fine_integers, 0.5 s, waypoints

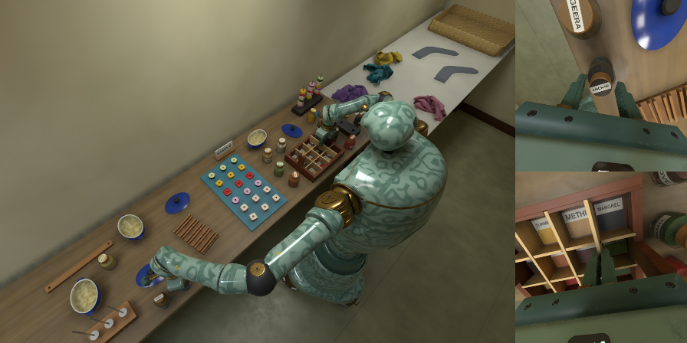R 388 -184 927, 1 -2 -100, 2 -100 2, 4. L 303 718 938, -2 0 -100, 87 -49 -2, 48. Base. Camera -43 697 1958, 41 -41 -82, -68 -73 2
38825,-18442,92724,31166,312,99,383,30330,71756,93816,-27061,-15738,171,4828,0,0,0

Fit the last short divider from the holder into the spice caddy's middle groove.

38511,-17924,92514,31142,173,86,13,30326,71742,93841,-27057,-15740,166,4828,-3,-3,0
